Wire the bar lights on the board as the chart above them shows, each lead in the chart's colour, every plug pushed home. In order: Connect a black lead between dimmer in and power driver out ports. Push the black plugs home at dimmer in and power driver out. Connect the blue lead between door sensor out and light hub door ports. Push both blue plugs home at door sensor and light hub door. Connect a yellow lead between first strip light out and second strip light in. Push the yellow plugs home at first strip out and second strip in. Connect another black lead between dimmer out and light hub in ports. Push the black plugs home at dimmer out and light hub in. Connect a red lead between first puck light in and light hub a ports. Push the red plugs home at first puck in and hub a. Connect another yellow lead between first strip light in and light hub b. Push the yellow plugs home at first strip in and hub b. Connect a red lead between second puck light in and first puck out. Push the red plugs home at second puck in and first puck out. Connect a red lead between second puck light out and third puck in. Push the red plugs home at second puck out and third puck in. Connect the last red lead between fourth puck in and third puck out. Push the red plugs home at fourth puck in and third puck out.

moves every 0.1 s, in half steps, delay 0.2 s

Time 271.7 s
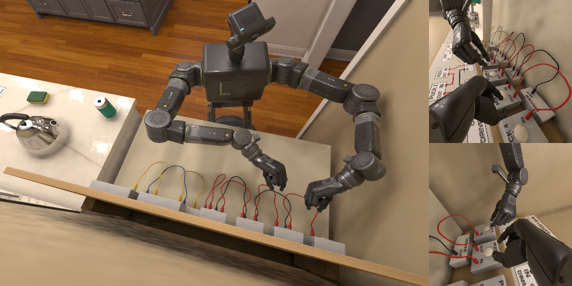C565 R552690294518562423584450480009t515530625i516564626m506544574r490540566l479539560e444661344 L584692276489570430597491477010t515470624i515436626m506456574r490460566l478461560e635667373

done
